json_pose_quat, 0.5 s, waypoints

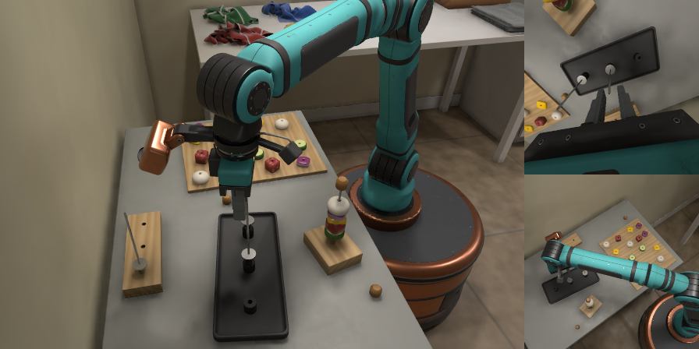R 484 636 177, 0 0 -100, -3 100 0, 22. Camera 397 1142 660, 8 -78 -63, -100 -9 0
{"arm": {"position": [0.484, 0.636, 0.177], "rotation": [0.001, -0.014, 1.000, 0.001], "gripper": 0.022}}

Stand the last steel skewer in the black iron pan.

{"arm": {"position": [0.557, 0.649, 0.206], "rotation": [-0.002, 0.269, 0.963, 0.000]}}
